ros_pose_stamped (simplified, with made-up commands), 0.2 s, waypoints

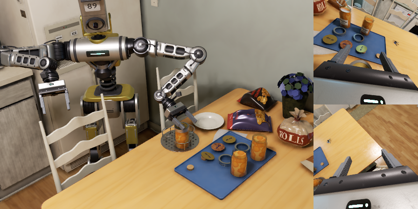R 542 -118 388, 68 21 -71, 30 -95 0, 89. L 337 447 157, 63 65 -43, 75 -66 10, 87. Base. Camera 1858 373 1148, -87 -4 -50, -2 100 -6
right_pose: {position: {x: 0.5421, y: -0.1177, z: 0.3880}, orientation: {x: -0.913, y: -0.139, z: -0.378, w: 0.057}}
right_gripper: {position: 0.0890}
left_pose: {position: {x: 0.3374, y: 0.4474, z: 0.1570}, orientation: {x: -0.759, y: -0.371, z: -0.504, w: 0.182}}
left_gripper: {position: 0.0874}
base: {forward: 0.0000, left: 0.0000, turn_left: 0.000}

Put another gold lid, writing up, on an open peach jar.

right_pose: {position: {x: 0.5417, y: -0.1180, z: 0.3879}, orientation: {x: -0.914, y: -0.138, z: -0.378, w: 0.058}}
left_pose: {position: {x: 0.3812, y: 0.4902, z: 0.1477}, orientation: {x: -0.711, y: -0.561, z: -0.373, w: 0.203}}
left_gripper: {position: 0.0844}
